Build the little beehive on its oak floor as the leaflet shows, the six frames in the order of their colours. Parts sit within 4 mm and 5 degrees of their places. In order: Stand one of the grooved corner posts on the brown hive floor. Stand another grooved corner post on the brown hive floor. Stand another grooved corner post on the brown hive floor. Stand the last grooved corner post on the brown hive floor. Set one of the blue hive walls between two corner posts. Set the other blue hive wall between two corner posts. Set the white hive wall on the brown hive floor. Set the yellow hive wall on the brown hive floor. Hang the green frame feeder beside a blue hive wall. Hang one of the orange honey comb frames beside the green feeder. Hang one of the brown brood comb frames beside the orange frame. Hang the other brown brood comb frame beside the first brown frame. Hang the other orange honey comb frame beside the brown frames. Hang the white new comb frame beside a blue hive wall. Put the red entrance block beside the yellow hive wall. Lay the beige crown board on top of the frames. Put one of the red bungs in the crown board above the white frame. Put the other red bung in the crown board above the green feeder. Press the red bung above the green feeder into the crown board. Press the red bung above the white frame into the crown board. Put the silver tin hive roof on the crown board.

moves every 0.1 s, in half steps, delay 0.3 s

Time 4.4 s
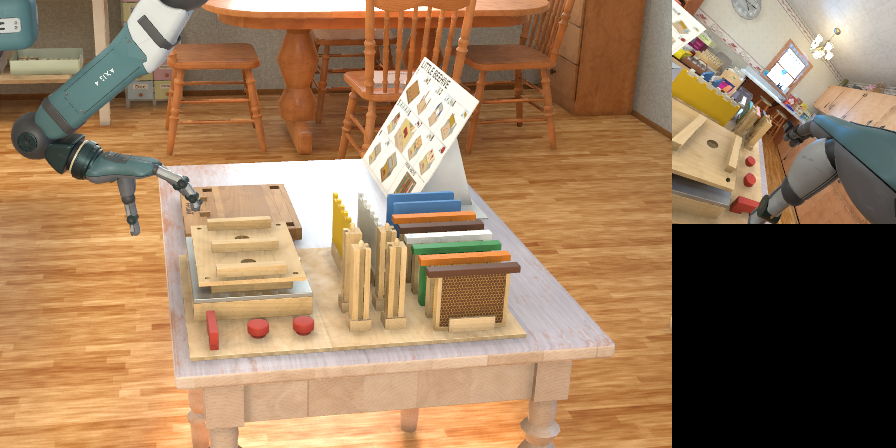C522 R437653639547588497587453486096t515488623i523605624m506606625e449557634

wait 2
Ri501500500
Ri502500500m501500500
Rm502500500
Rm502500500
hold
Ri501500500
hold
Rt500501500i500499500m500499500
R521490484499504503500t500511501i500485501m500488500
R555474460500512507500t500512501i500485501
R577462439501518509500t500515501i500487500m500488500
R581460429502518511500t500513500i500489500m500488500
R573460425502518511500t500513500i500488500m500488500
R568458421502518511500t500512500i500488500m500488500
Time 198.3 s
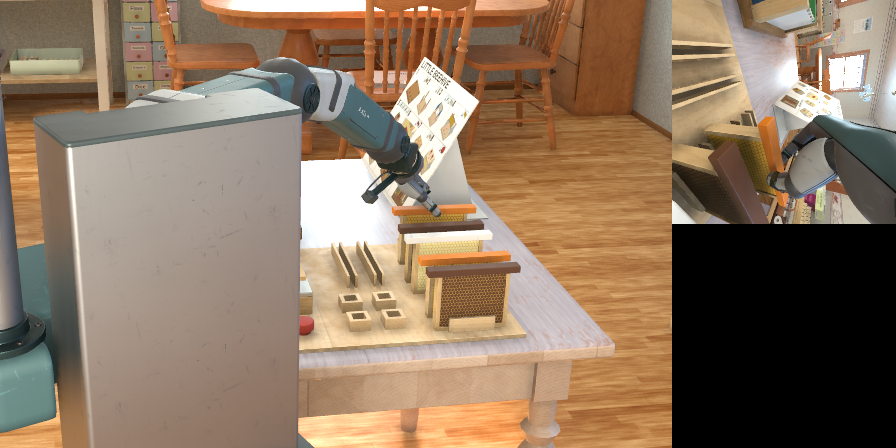C522 R552667697564576513481500598007t516531624i516561626m506544568e487590593

R500392500m500500497
R499396498
R503408493
R507426488500502500500
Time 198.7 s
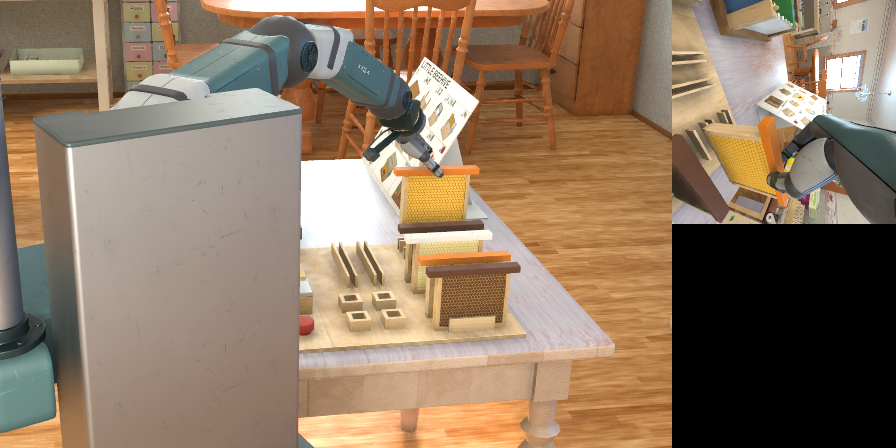C522 R552647697564576513480500598007t516531624i516561626m507544566e486575591

R508456490
hold
hold
hold
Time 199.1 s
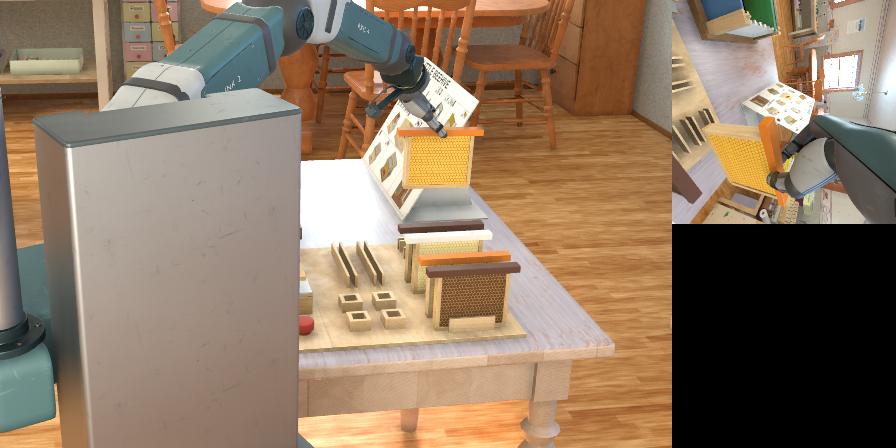C522 R553629696564576512481500598007t516531624i516561626m507544564e485564588

R498498501
B500500506
B500500519
R497498499 B500500534
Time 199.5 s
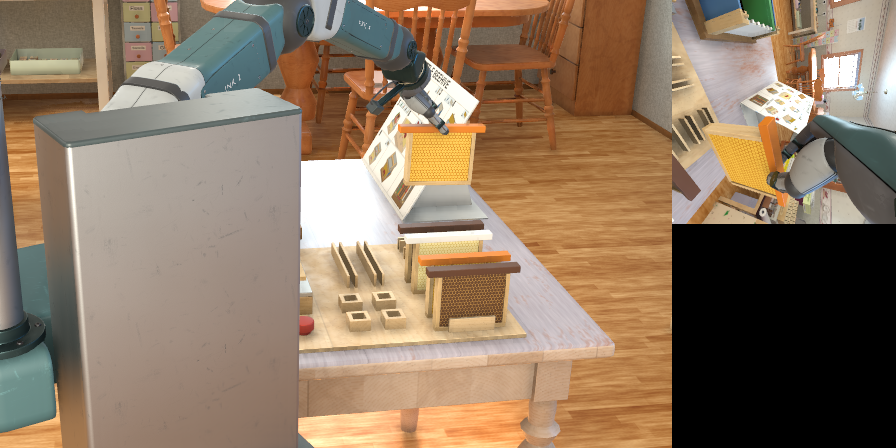C522 R553629696564576512481500598007t516531624i516561626m507544564e485563588

R496498500 B500500547
R496498500 B500500558
R497498499 B500500567
B500500573
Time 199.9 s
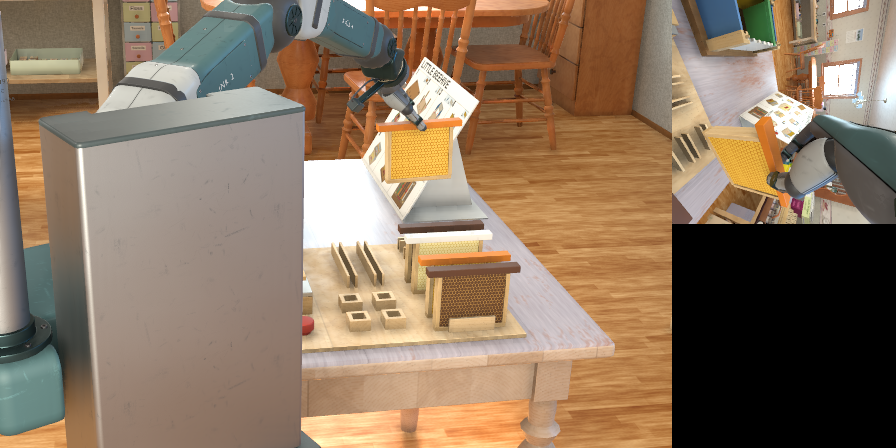C522 R540629702563576517475500597007t516531624i516561626m507544564e481563589

B500500576
R497498499 B500500576
R497498499500500500500 B500500574
B501500570
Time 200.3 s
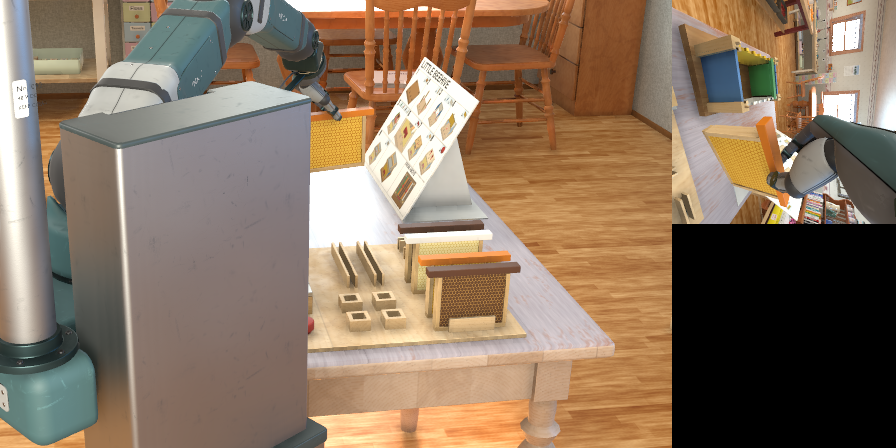C522 R498629715558576529456500590007t516531624i516561626m507544564e464563593

R502498499 B501500563
B500500553
B500500541
R503498498 B500500527
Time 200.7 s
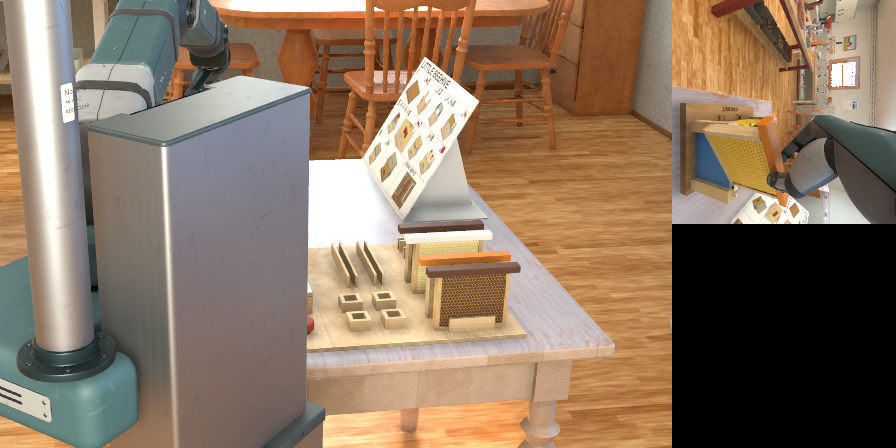C522 R452629720551576541438500578007t516531624i516561626m507544564e445563593

R502498499 B500500514
R503498501 B503500501
B510500493
B519500486
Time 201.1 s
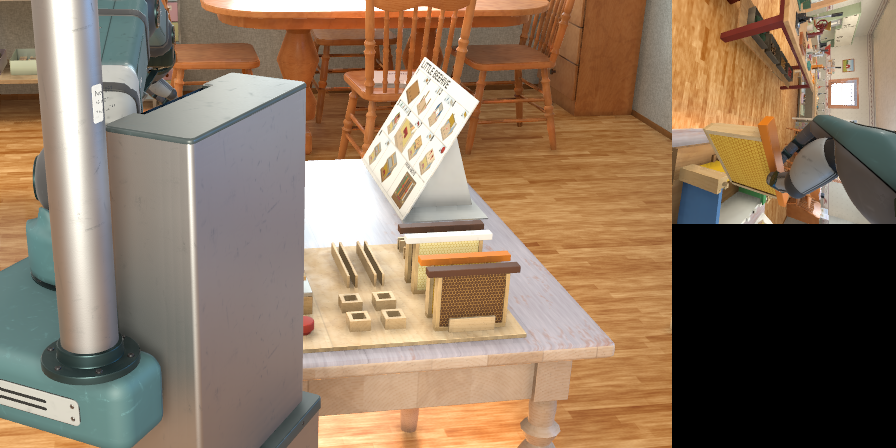C522 R429629719546576546430500571007t516531624i516561626m507544564e434563592

B528499481
B536499475
R503498501 B544499471
B551499466
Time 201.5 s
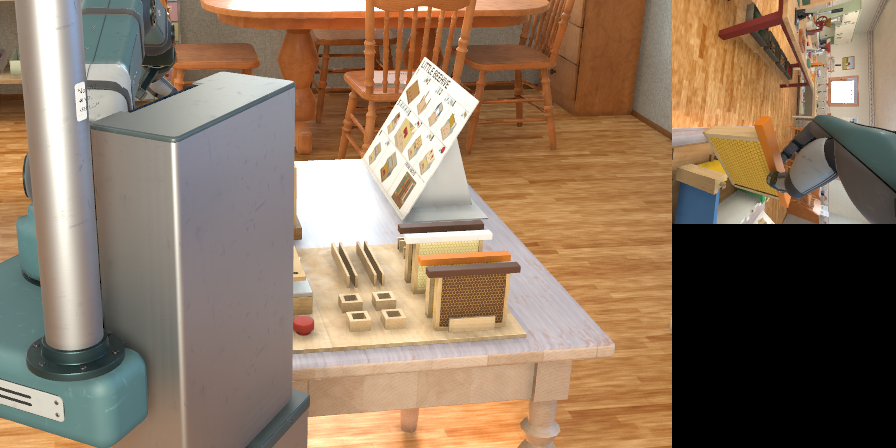C522 R431629722547576545432500573007t516531624i516561626m507544564e432563593

R500500500 B557498460
B562497456
B566497453
R500498500500500500500 B569497453
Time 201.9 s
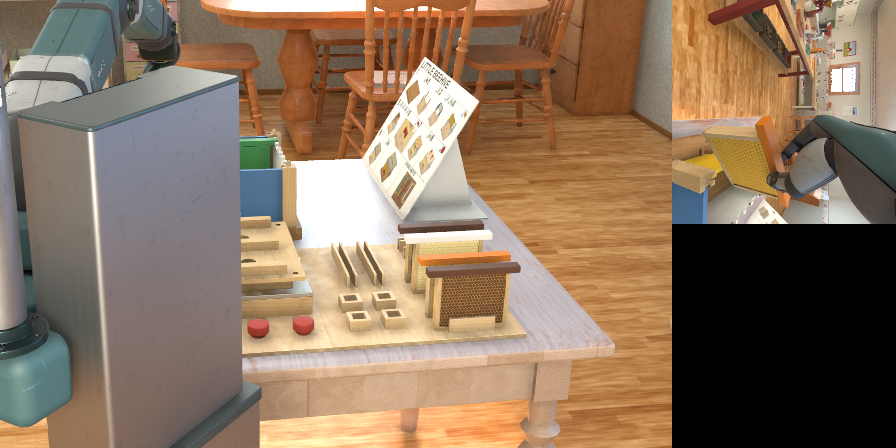C522 R434629731551576540439500579007t516531624i516561626m507544564e424563603

R500498500 B571497451
B572497449
B571496449
B570497450
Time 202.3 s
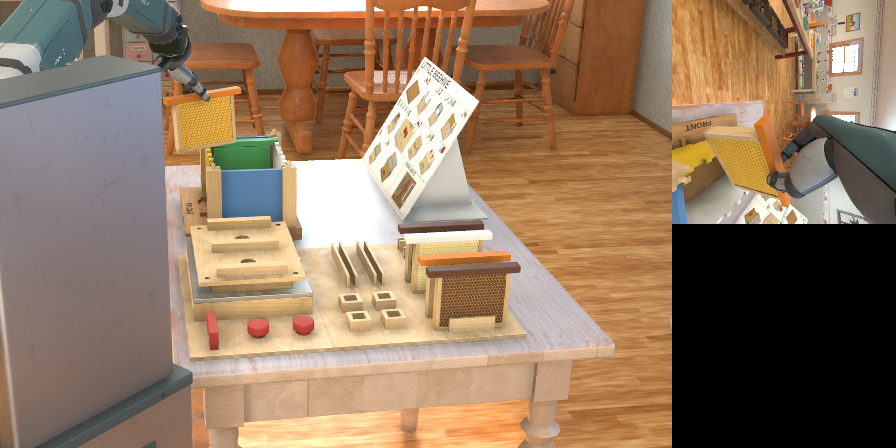C522 R441629745557576532451500587007t516531624i516561626m507544564e413563618

B567497454
B564497457
B558497458
B552498464
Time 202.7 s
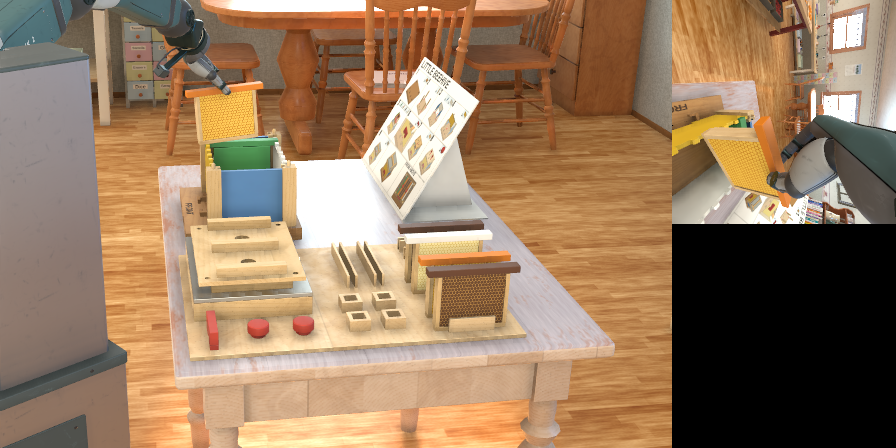C522 R450629758561576523464500593007t516531624i516561626m507544564e403563637

B545498469
B539499474
R499498498 B530499479
B521499486
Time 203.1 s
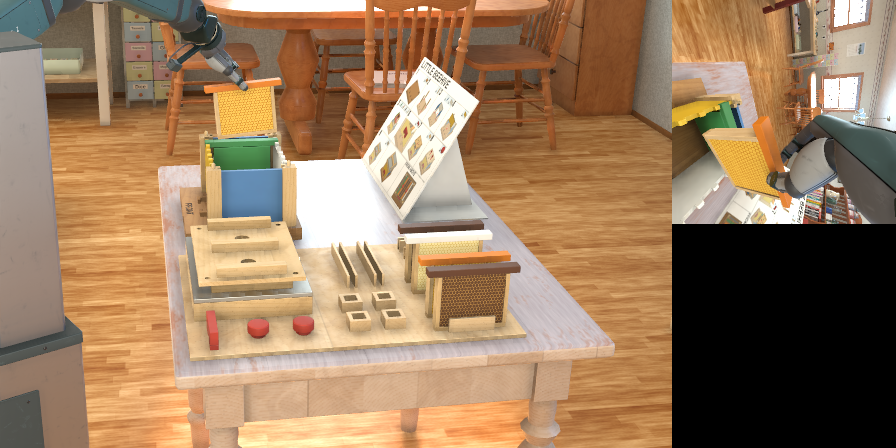C522 R458629768563576516475500597007t516531624i516561626m507544564e398563654

R499496498 B512499491
hold
hold
hold
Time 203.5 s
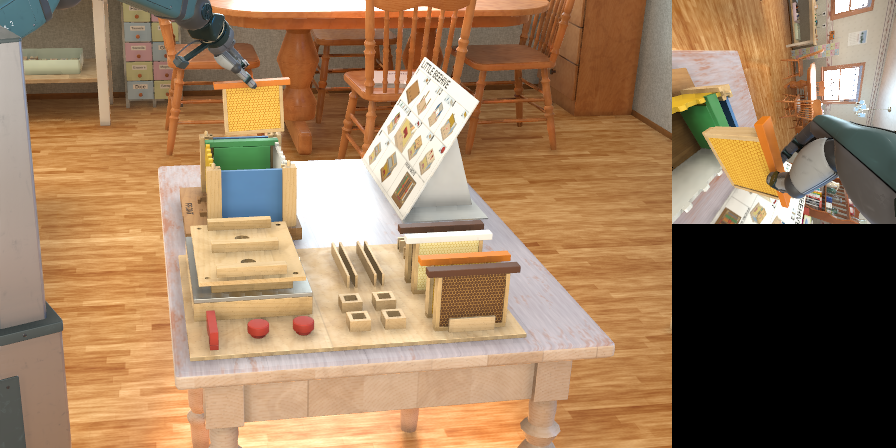C522 R462629772564576512481500598007t516531624i516561626m507544564e395563663

hold
hold
hold
hold
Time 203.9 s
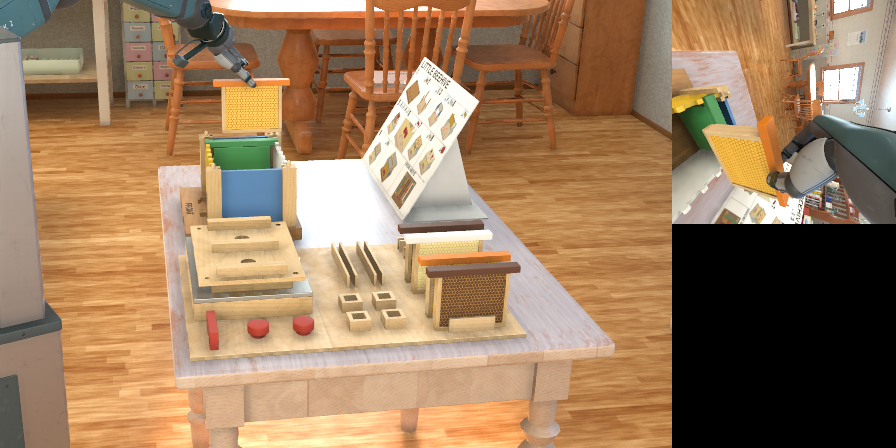C522 R462629772564576513481500598007t516531624i516561626m507544564e395563664

hold
hold
R486506504501500502500 B500500500
R474514507504498502500
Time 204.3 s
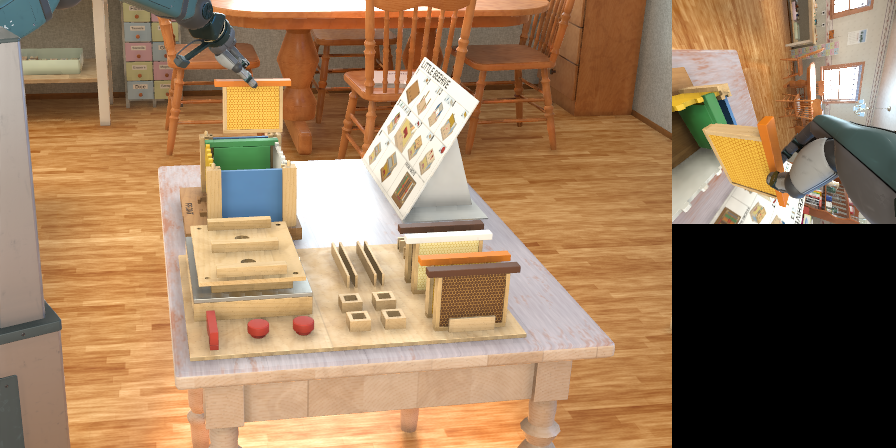C522 R462629772564576512481500598007t516531624i516561626m507544564e395563664

R472514508
R478510507
R488516503
R494526502
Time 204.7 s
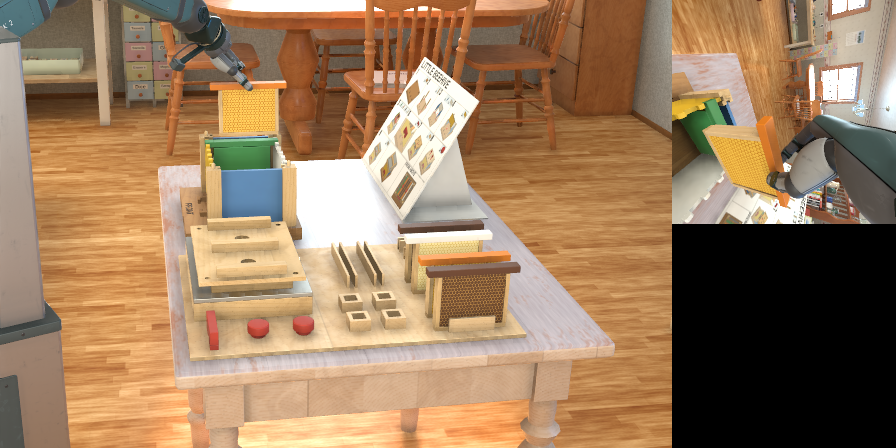C522 R459631773563576514481498598007t516531624i516561626m507544564e394563664

R498530501
R500528500
R500528500
R500526500
